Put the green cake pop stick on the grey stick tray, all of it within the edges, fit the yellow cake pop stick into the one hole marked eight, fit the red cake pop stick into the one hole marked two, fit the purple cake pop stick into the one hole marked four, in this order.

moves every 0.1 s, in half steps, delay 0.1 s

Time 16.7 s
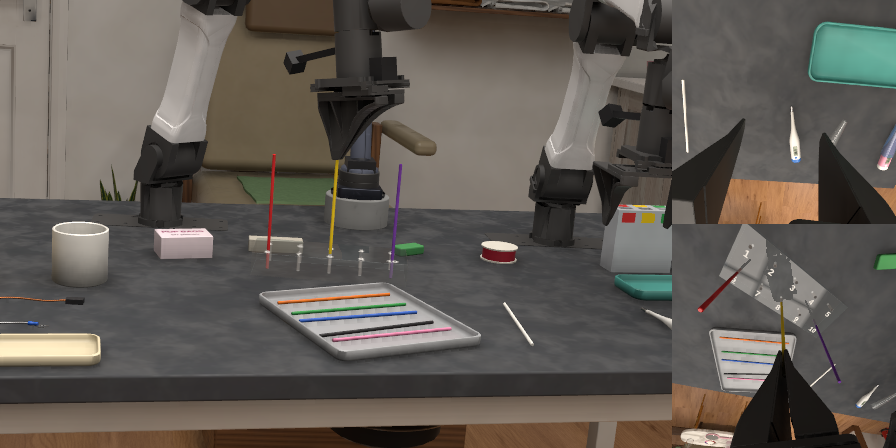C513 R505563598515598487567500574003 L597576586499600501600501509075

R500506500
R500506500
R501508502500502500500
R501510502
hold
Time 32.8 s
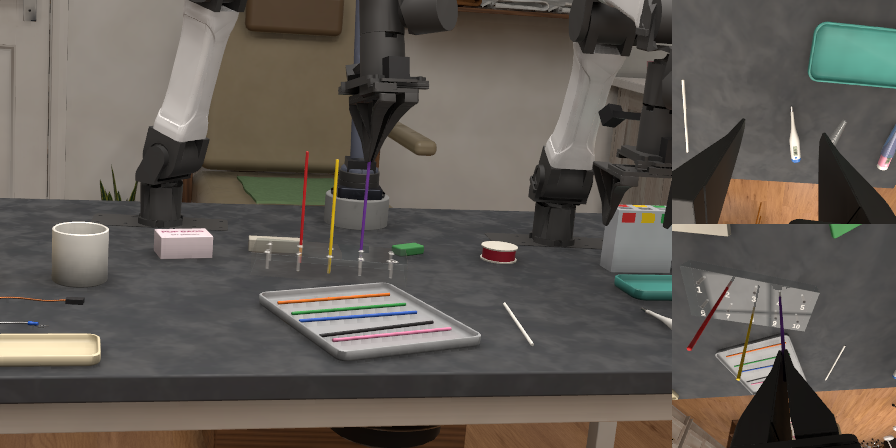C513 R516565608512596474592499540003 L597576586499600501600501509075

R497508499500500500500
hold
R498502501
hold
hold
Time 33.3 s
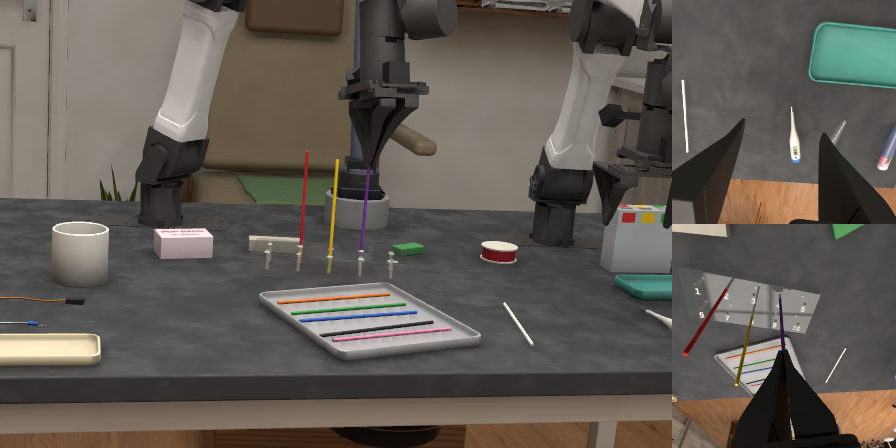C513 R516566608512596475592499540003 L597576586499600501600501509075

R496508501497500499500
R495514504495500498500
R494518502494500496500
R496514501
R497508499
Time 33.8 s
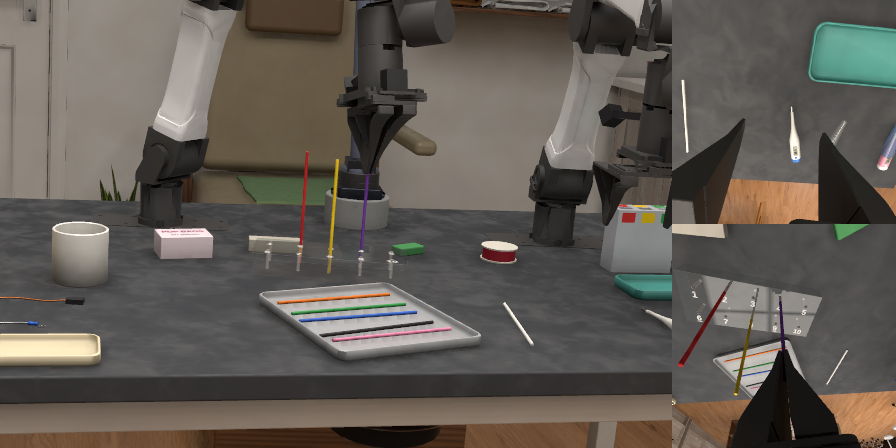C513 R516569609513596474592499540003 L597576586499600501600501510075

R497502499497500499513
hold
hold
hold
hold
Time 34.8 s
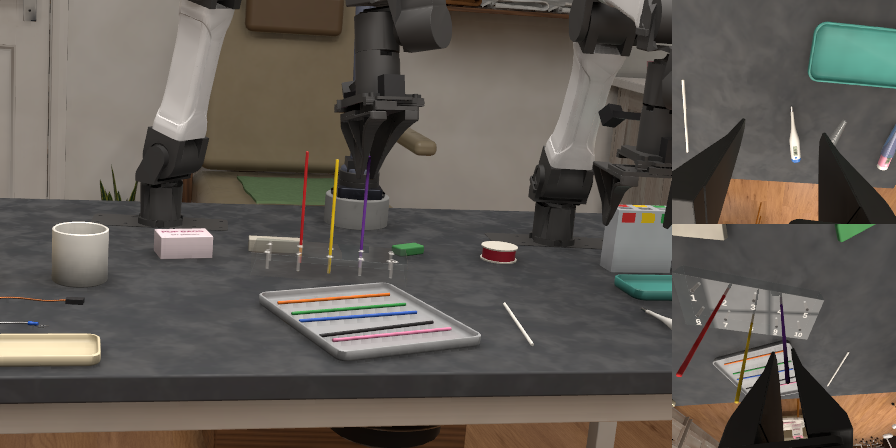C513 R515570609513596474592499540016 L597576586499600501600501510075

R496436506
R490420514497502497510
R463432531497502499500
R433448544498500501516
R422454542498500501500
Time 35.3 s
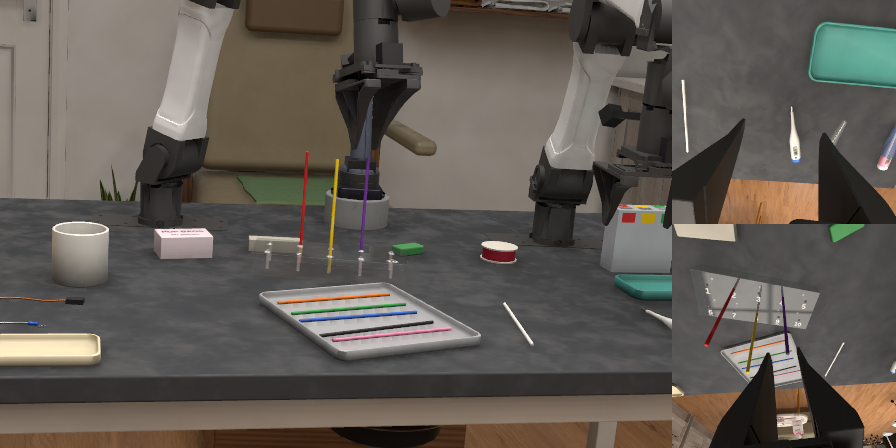C513 R513560611512596473592499540026 L597576586499600501600501510075

R423458533500500500504
R439466525
R452476520
R471486513
R481494507
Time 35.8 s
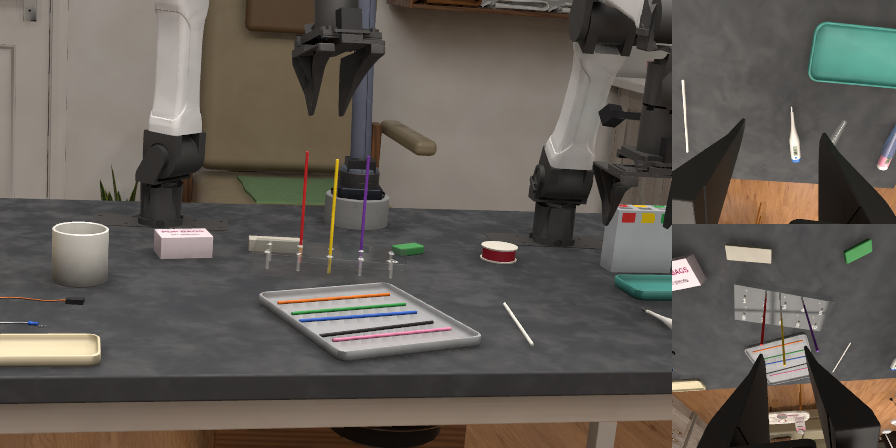C513 R500552618513595473592499540040 L597576586499600500600501510075

hold
hold
hold
hold
hold
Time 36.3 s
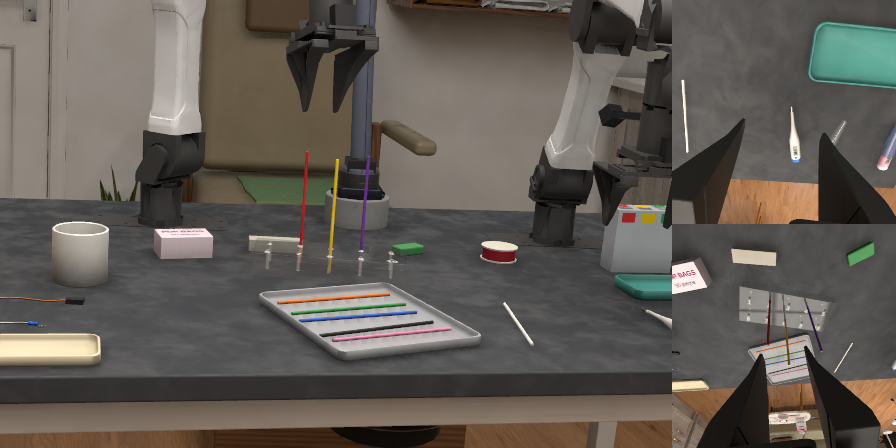C513 R499551618513596473592499539040 L597576586499600501600501509075

hold
hold
hold
hold
hold
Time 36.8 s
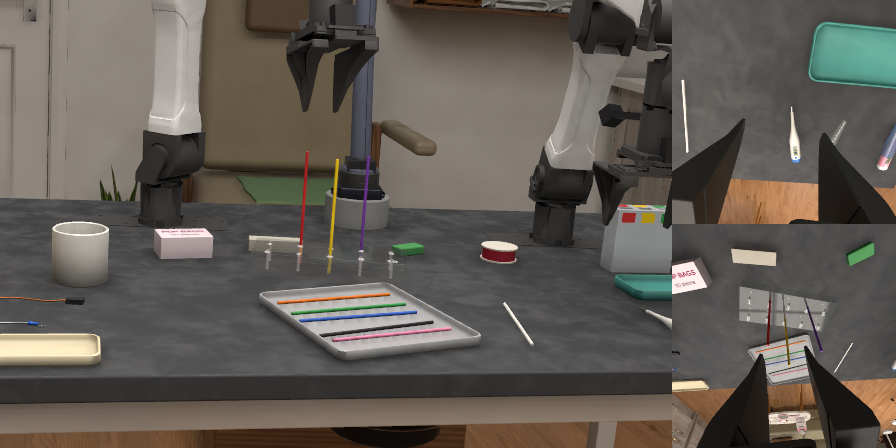C513 R499551618513596473592499539040 L597576586499600501600501509075

done
